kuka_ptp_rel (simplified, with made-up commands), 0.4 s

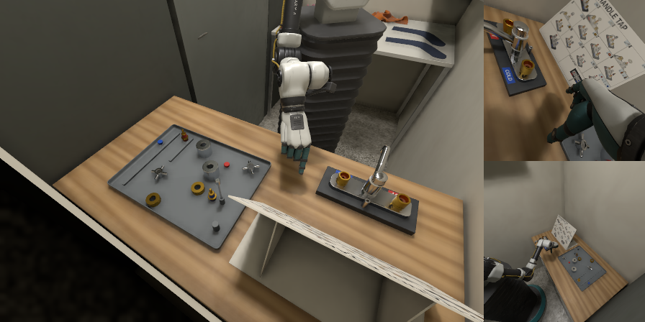R joints 19 8 95 8 -77 2, 541 -281 93, 0 0 -100, 100 -2 0, 67, tips 17 -9 124, 15 103 125, 6 43 74, -10 40 66, -22 39 60. Torso joints 448. Base. Camera 958 -465 589, -65 3 -76, 10 99 -4

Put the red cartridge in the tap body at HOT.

PTP_REL {A1 -0.76, A2 0.96, A3 0.83, A4 0.03, A5 -0.13, A6 1.65}
GRIP(59.6)
SET_thumb({thumb_x -0.5, thumb_y 11.6, thumb_z 0.7})
SET_index({index_x -0.1, index_y -12.7, index_z 1.4})
